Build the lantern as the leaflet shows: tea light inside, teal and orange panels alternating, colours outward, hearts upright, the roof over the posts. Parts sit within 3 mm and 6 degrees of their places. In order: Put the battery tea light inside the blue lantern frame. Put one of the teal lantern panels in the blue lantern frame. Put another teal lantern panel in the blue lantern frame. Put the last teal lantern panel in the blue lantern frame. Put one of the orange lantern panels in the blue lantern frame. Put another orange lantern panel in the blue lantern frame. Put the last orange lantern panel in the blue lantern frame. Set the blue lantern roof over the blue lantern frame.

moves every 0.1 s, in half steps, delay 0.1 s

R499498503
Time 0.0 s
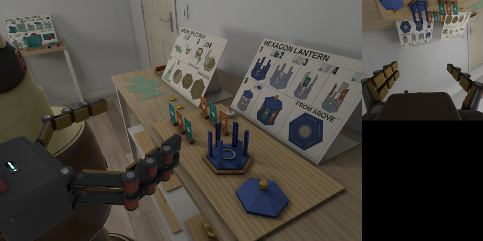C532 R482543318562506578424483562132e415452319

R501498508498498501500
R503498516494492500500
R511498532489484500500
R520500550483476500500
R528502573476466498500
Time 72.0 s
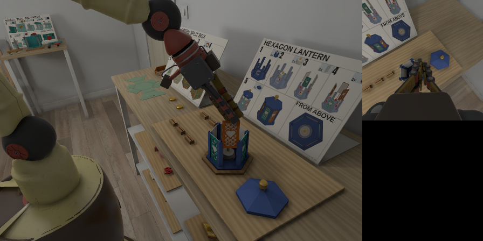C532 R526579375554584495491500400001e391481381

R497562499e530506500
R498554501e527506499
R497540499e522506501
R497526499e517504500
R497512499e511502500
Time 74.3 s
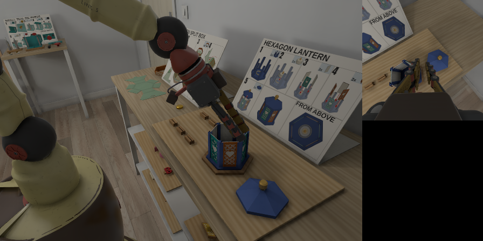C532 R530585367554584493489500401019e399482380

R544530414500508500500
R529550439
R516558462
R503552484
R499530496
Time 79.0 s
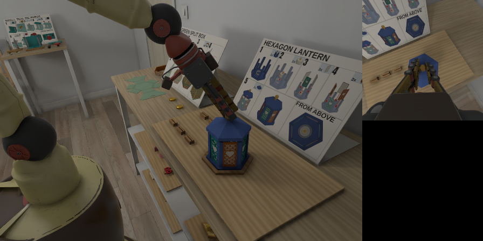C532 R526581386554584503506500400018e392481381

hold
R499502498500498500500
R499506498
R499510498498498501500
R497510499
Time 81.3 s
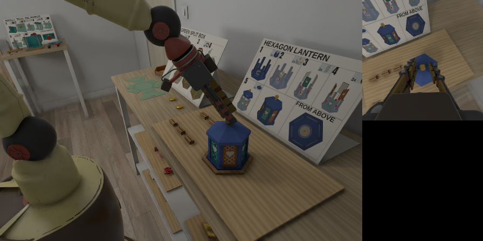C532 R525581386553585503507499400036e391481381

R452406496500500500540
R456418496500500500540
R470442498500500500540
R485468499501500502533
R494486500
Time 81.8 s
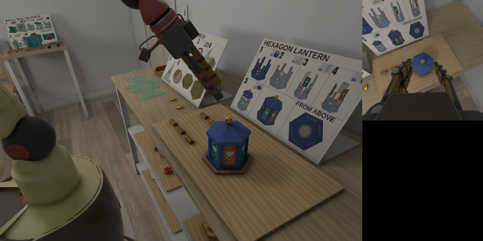C532 R515561385554584503507499400066e376481381

hold
hold
R497496497
hold
hold
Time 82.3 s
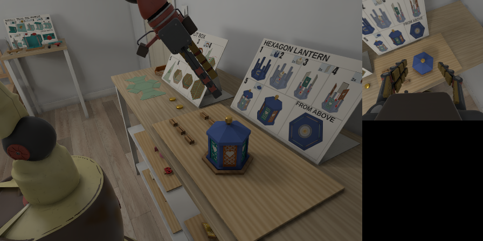C532 R514560386553585503507500400090e375480381

hold
hold
hold
hold
hold
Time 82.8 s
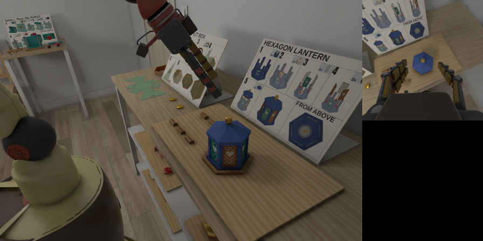C532 R514560385553585503507500400090e375480381

hold
hold
hold
hold
hold
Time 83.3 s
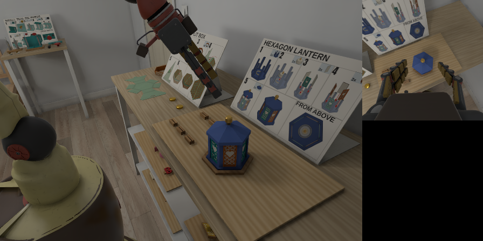C532 R514560385553585503507500400090e375480381

done
